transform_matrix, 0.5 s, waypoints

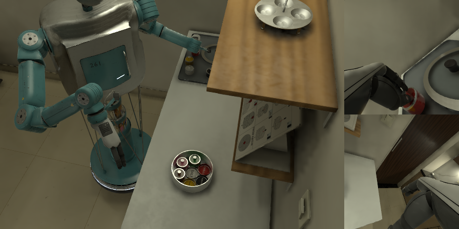R 547 -125 392, 0 0 -100, 100 0 0, 96, tips 15 -12 123, 21 106 124, 4 106 125. L -122 610 74, -29 18 -94, 80 -49 -34, 8, tips 15 -35 124, 21 -58 125, 4 -59 125. Base. Camera 1162 -214 1319, -56 28 -78, 47 88 -2
right matrix: 0.000 1.000 0.000 0.547 1.000 0.000 -0.001 -0.125 -0.001 0.000 -1.000 0.392; gripper: 0.096; thumb: 0.015 -0.012 0.123; index: 0.021 0.106 0.124; middle: 0.004 0.106 0.125
left matrix: 0.517 0.804 -0.295 -0.122 0.856 -0.486 0.176 0.610 -0.002 -0.343 -0.939 0.074; gripper: 0.008; thumb: 0.015 -0.035 0.124; index: 0.021 -0.058 0.125; middle: 0.004 -0.059 0.125
base: 0.000 0.000 0.000

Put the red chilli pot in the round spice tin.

right matrix: 0.000 1.000 0.000 0.547 1.000 0.000 0.000 -0.126 0.000 0.000 -1.000 0.392
left matrix: 0.725 0.647 -0.237 -0.051 0.689 -0.680 0.249 0.572 0.000 -0.344 -0.939 0.134; gripper: 0.000; thumb: 0.016 -0.048 0.120; index: 0.020 -0.050 0.123; middle: 0.004 -0.055 0.124
